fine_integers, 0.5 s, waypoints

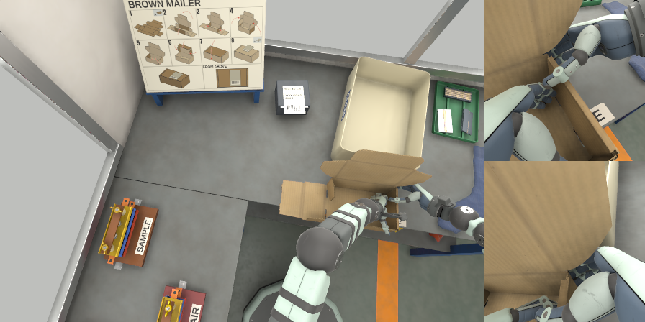R 606 -144 885, -10 90 -41, 91 -8 -40, 48, tips 13 9 105, 18 70 105, 4 70 105, -11 71 102. L 525 -140 865, -36 -63 -68, -91 10 39, 81, tips 12 27 93, 18 -105 94, 3 -105 95, -11 -105 92. Base. Camera 304 302 1827, 32 6 -94, 17 -98 0
60638,-14377,88523,-16823,-11808,-6329,4840,1289,900,10471,1755,6964,10520,382,7036,10511,-1052,7133,10171,52462,-13982,86486,16949,-16092,2406,8060,1197,2744,9268,1758,-10459,9387,347,-10531,9485,-1061,-10532,9228,0,0,0

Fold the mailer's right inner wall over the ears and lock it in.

60012,-14284,88723,-16747,-12047,-6685,4849,1192,906,10371,1751,6981,10520,380,7017,10508,-1066,6487,10180,52296,-13994,85793,16963,-16119,2410,8060,859,2119,9591,1869,-10415,9427,347,-10512,9492,-1247,-10655,9172,-11,-12,-6
